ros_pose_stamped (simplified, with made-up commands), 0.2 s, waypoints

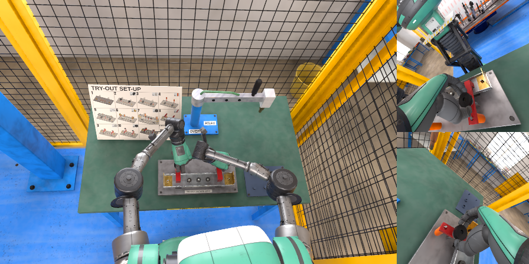R 470 -93 115, 0 -1 -100, -1 -100 1, 33, tips 15 22 124, 25 71 125, 6 71 125, -10 43 56, -22 42 51. L 471 97 117, 0 -1 -100, 97 26 0, 33, tips 17 -24 124, 24 -72 125, 6 -73 125, -10 -42 56, -22 -42 51. Base. Camera 35 126 1336, 44 -10 -89, -5 -100 8
right_pose: {position: {x: 0.4698, y: -0.0925, z: 0.1150}, orientation: {x: 1.000, y: -0.007, z: -0.001, w: 0.003}}
right_gripper: {position: 0.0333}
right_thumb: {thumb_x: 0.0148, thumb_y: 0.0223, thumb_z: 0.1245}
right_index: {index_x: 0.0246, index_y: 0.0706, index_z: 0.1253}
right_middle: {middle_x: 0.0065, middle_y: 0.0707, middle_z: 0.1254}
right_ring: {ring_x: -0.0099, ring_y: 0.0431, ring_z: 0.0558}
right_little: {little_x: -0.0217, little_y: 0.0417, little_z: 0.0510}
left_pose: {position: {x: 0.4708, y: 0.0975, z: 0.1169}, orientation: {x: 0.609, y: 0.793, z: -0.003, w: 0.003}}
left_gripper: {position: 0.0333}
left_thumb: {thumb_x: 0.0169, thumb_y: -0.0239, thumb_z: 0.1242}
left_index: {index_x: 0.0242, index_y: -0.0718, index_z: 0.1254}
left_middle: {middle_x: 0.0060, middle_y: -0.0726, middle_z: 0.1251}
left_ring: {ring_x: -0.0103, ring_y: -0.0417, ring_z: 0.0563}
left_little: {little_x: -0.0220, little_y: -0.0420, little_z: 0.0512}
base: {forward: 0.0000, left: 0.0000, turn_left: 0.000}

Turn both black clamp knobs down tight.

right_pose: {position: {x: 0.4697, y: -0.0924, z: 0.1147}, orientation: {x: 1.000, y: -0.005, z: -0.002, w: 0.001}}
right_gripper: {position: 0.0361}
right_thumb: {thumb_x: 0.0148, thumb_y: 0.0213, thumb_z: 0.1245}
right_index: {index_x: 0.0246, index_y: 0.0736, index_z: 0.1253}
right_middle: {middle_x: 0.0065, middle_y: 0.0737, middle_z: 0.1254}
right_ring: {ring_x: -0.0100, ring_y: 0.0434, ring_z: 0.0556}
right_little: {little_x: -0.0213, little_y: 0.0417, little_z: 0.0510}
left_pose: {position: {x: 0.4698, y: 0.0974, z: 0.1169}, orientation: {x: 0.609, y: 0.794, z: -0.002, w: 0.001}}
left_gripper: {position: 0.0366}
left_thumb: {thumb_x: 0.0157, thumb_y: -0.0227, thumb_z: 0.1241}
left_index: {index_x: 0.0242, index_y: -0.0731, index_z: 0.1254}
left_middle: {middle_x: 0.0060, middle_y: -0.0738, middle_z: 0.1251}
left_ring: {ring_x: -0.0104, ring_y: -0.0412, ring_z: 0.0560}
left_little: {little_x: -0.0213, little_y: -0.0412, little_z: 0.0514}
